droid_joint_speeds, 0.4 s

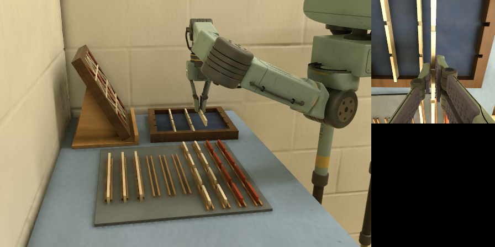R joints -12 111 74 116 64 94 -5, 479 -312 913, 0 1 -100, -97 22 0, 5. Torso joints 561. Base. Camera 956 851 1281, -33 -89 -32, -94 34 0

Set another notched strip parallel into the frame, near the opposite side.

[0.45, -0.11, 0.11, -0.07, 0.15, 0.01, -0.32, 1.00, -0.002, 0.000, 0.000, 0.000]
